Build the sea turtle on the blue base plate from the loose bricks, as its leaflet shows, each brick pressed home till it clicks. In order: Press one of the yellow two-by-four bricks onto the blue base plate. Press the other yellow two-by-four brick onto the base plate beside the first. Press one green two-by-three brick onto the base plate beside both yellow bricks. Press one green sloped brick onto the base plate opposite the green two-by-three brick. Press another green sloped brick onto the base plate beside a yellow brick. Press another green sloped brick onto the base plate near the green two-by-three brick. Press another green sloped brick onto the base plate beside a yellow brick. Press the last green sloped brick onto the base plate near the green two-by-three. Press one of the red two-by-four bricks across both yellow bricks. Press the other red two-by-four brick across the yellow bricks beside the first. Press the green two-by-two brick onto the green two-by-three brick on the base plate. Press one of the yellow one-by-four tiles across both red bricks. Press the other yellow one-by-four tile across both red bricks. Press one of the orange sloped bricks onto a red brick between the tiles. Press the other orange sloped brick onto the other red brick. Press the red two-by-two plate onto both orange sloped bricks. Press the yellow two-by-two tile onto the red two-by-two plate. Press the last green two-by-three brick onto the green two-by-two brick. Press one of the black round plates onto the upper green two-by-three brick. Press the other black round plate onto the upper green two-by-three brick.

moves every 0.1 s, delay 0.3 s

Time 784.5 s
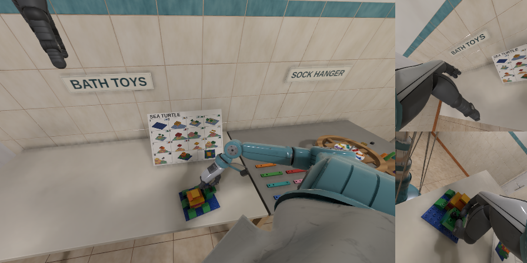C537 R511641329500600500406500465004t518533607i518558607m507545563e595577311 L437508316500600500563500423096t515512623i521394624m504394625e420504249

R499501501
hold
R500501500
hold
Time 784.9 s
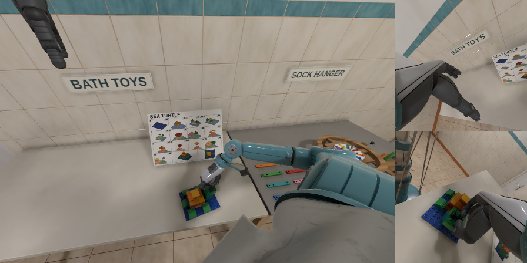C537 R512641329500600499406500465004t518533607i518558607m507545563e595577311 L437508316500600500563500423096t515512623i521394624m504394625e420504249

R501502500
hold
hold
hold
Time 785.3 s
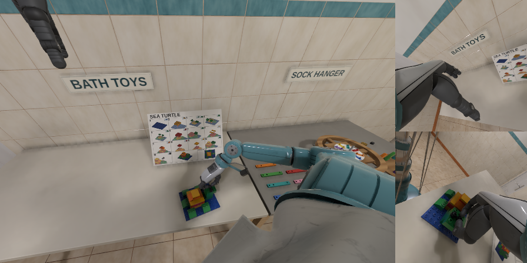C537 R511642330500600499406500465004t518533607i518558607m507545563e595577311 L437508316500600500563500423096t515512623i521394624m504394625e420504249

R500501500t500502499i501498499
Rt500499500i500499500
Ri500501500
Rt500498500i500502500
Rt500497501i500503500
Rt500497500i499503500
Rt500497500i499503500m500500501
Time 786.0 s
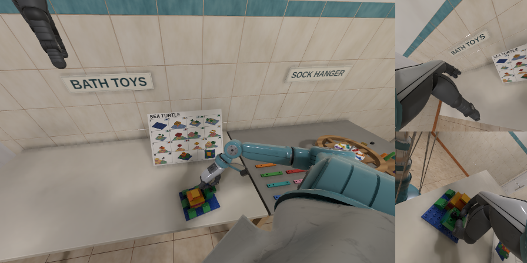C537 R511642329500600499406500465005t518532607i518559607m507545563e595577311 L437508316500600500563500423096t515512623i521394624m504394625e420504249

hold
Rt500499500
R500498500
R500492500
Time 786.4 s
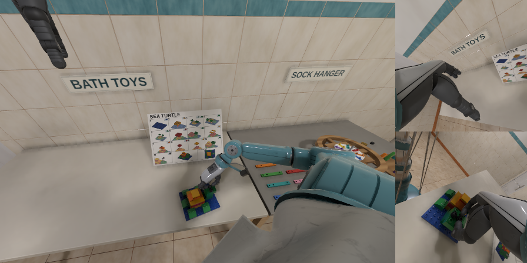C537 R511642329501600499406500465010t518529607i518562607m507545563e595577311 L437508316500600500563500423096t515512623i521394624m504394625e420504249

R500487500t500501500i500501500m500499504
R500490499m500498507
Rm500499507
Rm500500506
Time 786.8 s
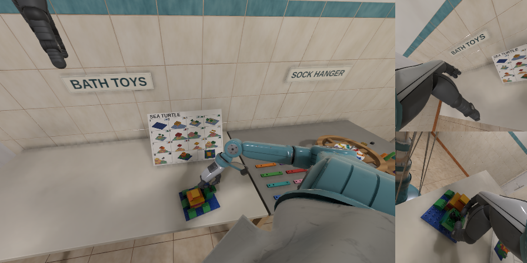C537 R511639330500600499406500465011t518528607i518563607m507545564e595576311 L437508316500600500563500423096t515512623i521394624m504394625e420504248

Rt500503500i500498501m500500504
Rt500505500i500496501
R501500500i501495500
Rt500503500i501494500
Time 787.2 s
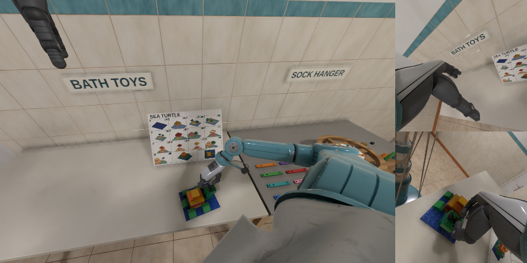C537 R511638329501600499406500465010t518529607i518564607m507544573e596574312 L437508316500600500563500423096t515512623i521394624m504394625e420504248

Rt500502500i501495500
Ri500495500
Rt500502500i500495500
Rt500503499i501495499
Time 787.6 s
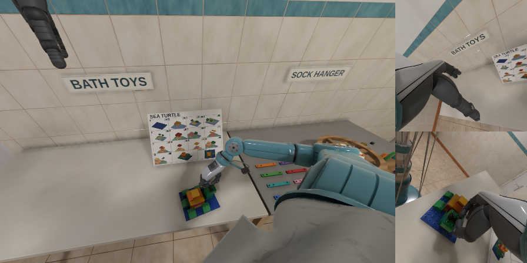C537 R512638329500600499406500465002t518534607i519558608m507543574e596574312 L437508316500600500563500423096t515512623i521394624m504394625e420504248

Rt500503499
Rt500503500
Rt500504500i500499500
Rt500504500
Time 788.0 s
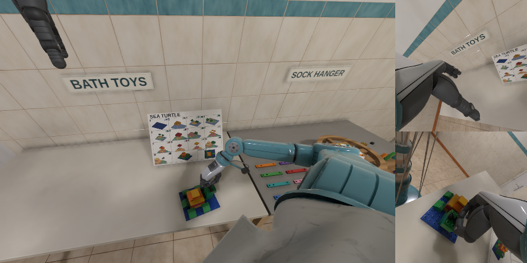C537 R512638329500600499406500465000t518537606i519552608m507543574e596574312 L437508316500600500563500423096t515512623i521394624m504394625e420504248

Rt500505500
R500501500t500502499i500497499m500500499
Ri500497498m500500497
R500503500t500502498
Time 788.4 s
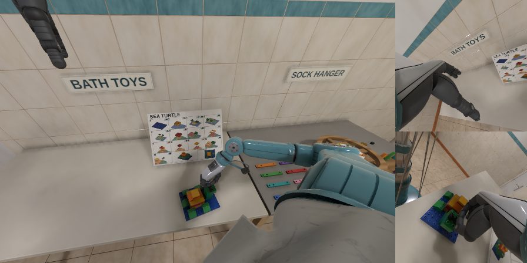C537 R512638329500600499406500465000t518540607i519552608m507543574e596574312 L437508316500600500563500423096t515512623i521394624m504394625e420504248

R500505500m500500497
R500507501m500500497
R500507501
R500507500t501501499
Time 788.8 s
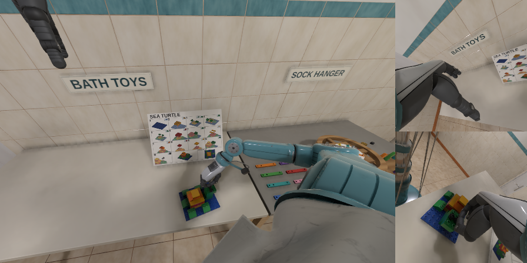C537 R512639329500600499406500465000t517540607i519551608m507543571e596574312 L437508316500600500563500423096t515512623i521394624m504394625e420504249

R501508500t501504498i501496498m500500499
R501507500m500500497
hold
Rm500500497
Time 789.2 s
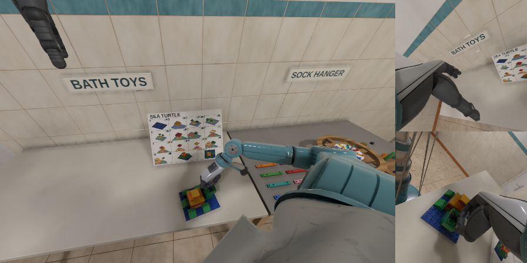C537 R511641330500600500406500465000t517540605i519551607m507543569e595576312 L437508316500600500563500423096t515512623i521394624m504394625e420504249

Rm500500497
hold
R502504500t500501500i499500500m500500501
R502499500t500499500i499503501m500500506
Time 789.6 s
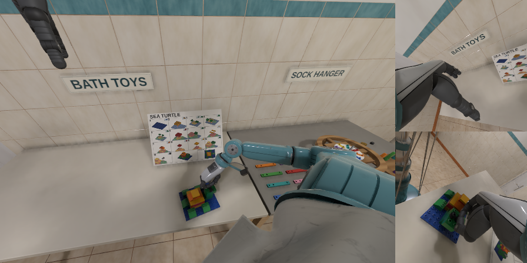C537 R511641330500600500406500465000t518540605i520551606m507544565e595576312 L437508316500600500563500423096t515512623i521394624m504394625e420504249

R501488500t500492502i498511502m499501508
R501476499t500487502i498516501m499500507
R505471498t499483501i498518500m500500505
R509471497t498482502i498518501m500500502
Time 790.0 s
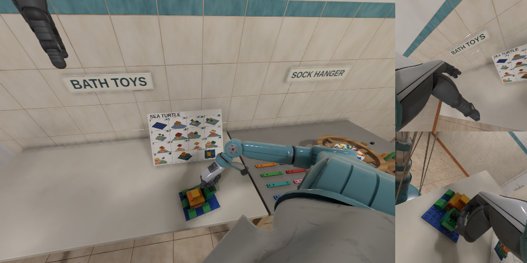C537 R512640329500600499406500465000t518539605i519553607m507543568e595576311 L437508316500600500563500423096t515512623i521394624m504394625e420504248

R511471497500500500500t497485507i498518509m500500501
R510470496t498485514i498516516e512467500
R512471494t499488513i499510513e514495485
R518472492t500492508
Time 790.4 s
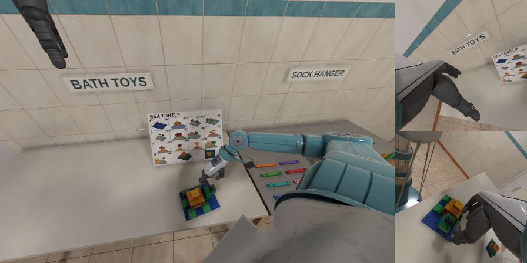C537 R515626329500600500406500465029t516517610i516578611m506544574e600560314 L437508316500600500563500423096t515512623i521394624m504394625e420504248

R522474493i500501501
R519480495
R513487497t500499500
R506493499t500499500
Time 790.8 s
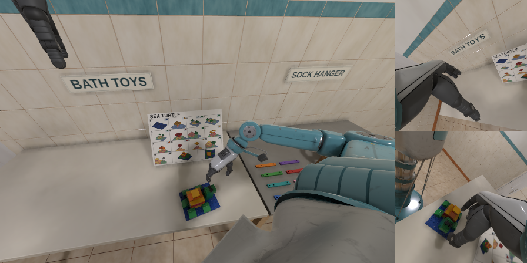C537 R521615326500600500406500465046t515505622i515589624m506543574e605561308 L437508316500600500563500423096t515512623i521394624m504394625e420504248

hold
R500500500
hold
hold
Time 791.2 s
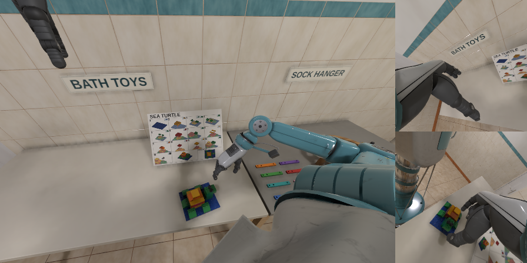C537 R525610325500600500406500465047t515505623i515590624m506543574e608566300 L437508316500600500563500423096t515512623i521394624m504394625e420503248

hold
hold
hold
hold
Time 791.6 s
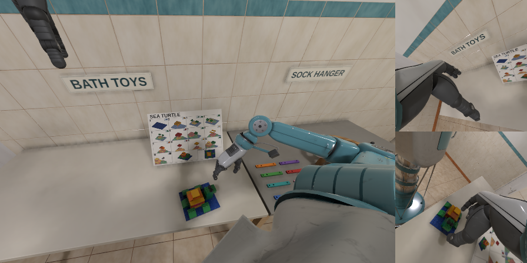C537 R525610325500600500406500465047t515504623i515590624m506543574e608566301 L437508316500600500563500423096t515512623i521394624m504394625e420503248

hold
hold
hold
hold
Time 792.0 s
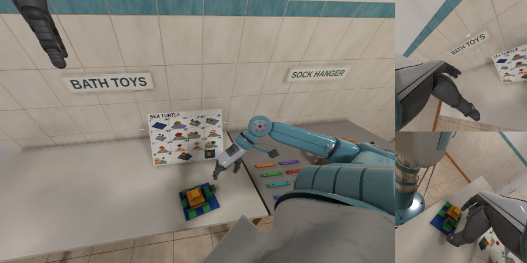C537 R525610325500600500406500465047t515504623i515590624m506543574e608566301 L437508316500600500563500423096t515512623i521394624m504394625e420503248

done
